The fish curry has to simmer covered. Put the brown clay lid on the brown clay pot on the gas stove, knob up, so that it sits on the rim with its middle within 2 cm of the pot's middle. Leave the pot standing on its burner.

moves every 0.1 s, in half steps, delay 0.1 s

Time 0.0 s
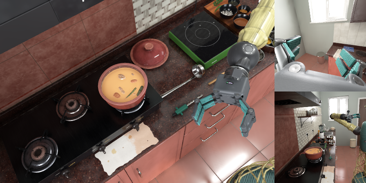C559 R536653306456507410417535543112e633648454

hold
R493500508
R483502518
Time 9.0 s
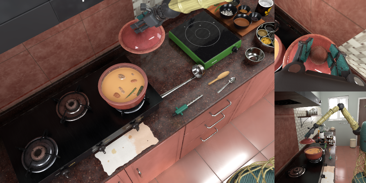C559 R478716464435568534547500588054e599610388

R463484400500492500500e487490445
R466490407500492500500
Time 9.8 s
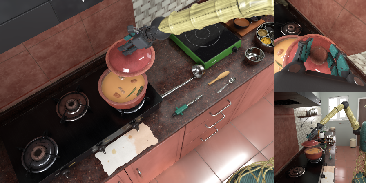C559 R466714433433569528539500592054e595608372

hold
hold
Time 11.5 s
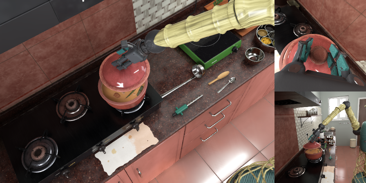C559 R458717412430569520529500596054e591609365

R490522467
R497522485
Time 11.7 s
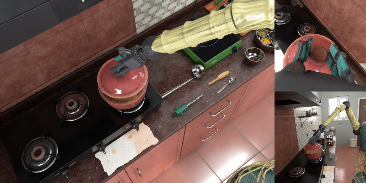C559 R456720407430569519526501596054e590610365

R501516494
R502510496
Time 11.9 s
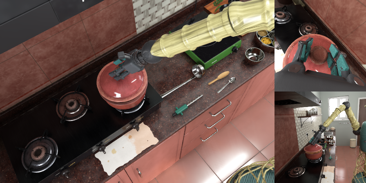C559 R456722406430569518526501596054e589611366

R504508497
R504508497
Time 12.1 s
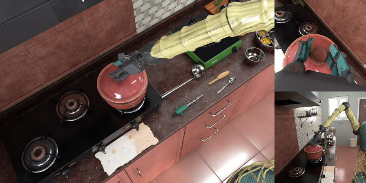C559 R456724405430569518526501596054e588612367

R503508499
R503506499
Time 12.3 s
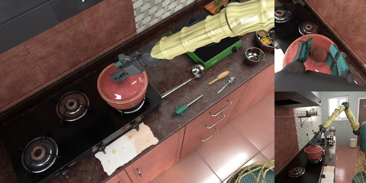C559 R456725405430569518526501597054e588612368

R503504499
R503502499
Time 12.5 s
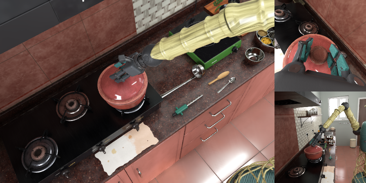C559 R456726405430569518526501596054e587612368

hold
hold
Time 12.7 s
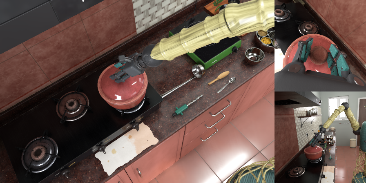C559 R456726405430569519526501597054e587613368

R501496498
hold
hold
hold
R503496499500500500500
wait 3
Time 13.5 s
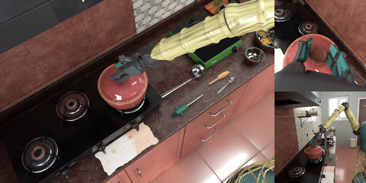C559 R456726405430569518526501597054e588612368

R501498498500500500540
R501498498500500500540
R501498498500500500540
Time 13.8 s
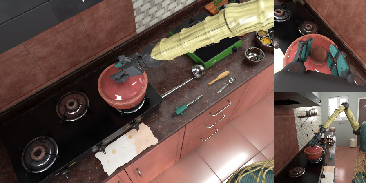C559 R456726405430569518526501597061e588612368

R500500500500500500540
R500502500500500500519
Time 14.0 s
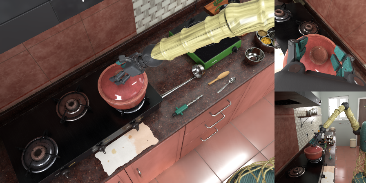C559 R456726405430569519526501597100e588612368

hold
R501498498
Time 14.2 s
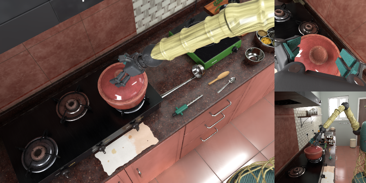C559 R456726405430569518526501597112e587612368

R506490497
R514480496
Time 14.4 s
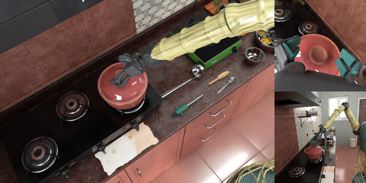C559 R456726405430569518526501597112e588612368

R522462494
R530446491
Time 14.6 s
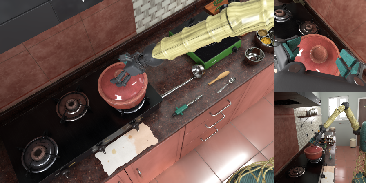C559 R458724405430569518526501597112e591609366

R536434488
R539430487
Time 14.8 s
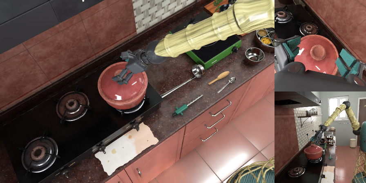C559 R461717404430569518526501597112e596605363

R536434492
R532446492
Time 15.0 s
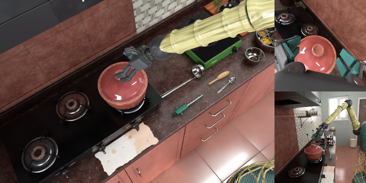C559 R466709403430569519526501597112e602601358

R524456493
R519466494
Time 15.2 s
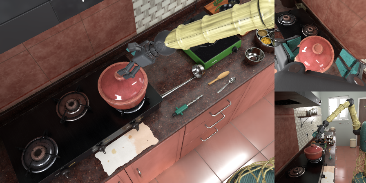C559 R469704402430569518526501597112e606599355

R514476496
R508486498
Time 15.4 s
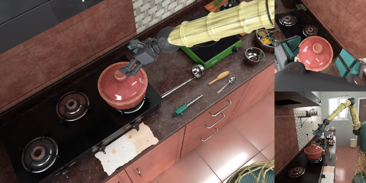C559 R471700401430569519526501597112e608598353

hold
hold
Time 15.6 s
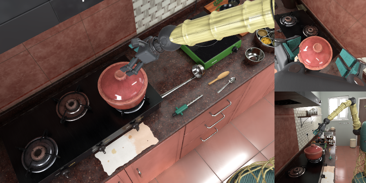C559 R472699401430569519526501597112e608598353

hold
hold
hold
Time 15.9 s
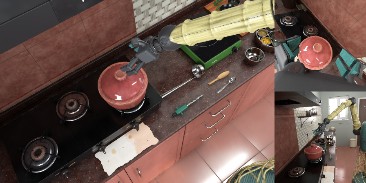C559 R471699401430569519526501596112e608598353

R498500499
hold
R500500500
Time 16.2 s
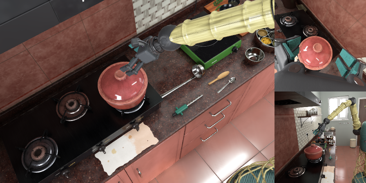C559 R471699401430569519526501597112e608598353

hold
hold
hold
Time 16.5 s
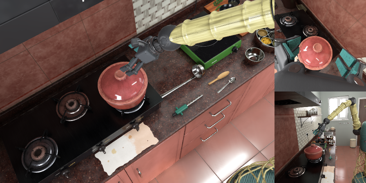C559 R471699401430569519526501597112e608598353

hold
hold
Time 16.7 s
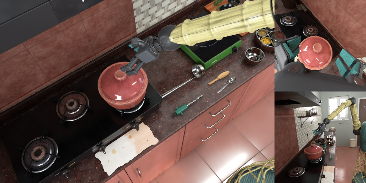C559 R471699401430569519526501597112e608598353

hold
hold
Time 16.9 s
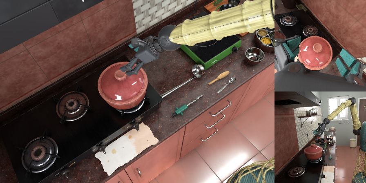C559 R471699401430569519526501597112e608598353

hold
hold
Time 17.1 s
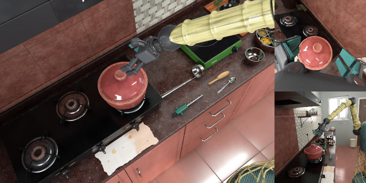C559 R471699401430569519526501597112e608598353

hold
hold
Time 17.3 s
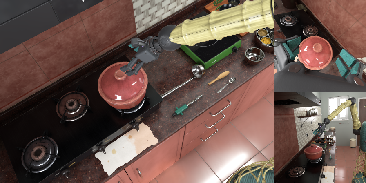C559 R471699401430569519526501597112e608598353

done
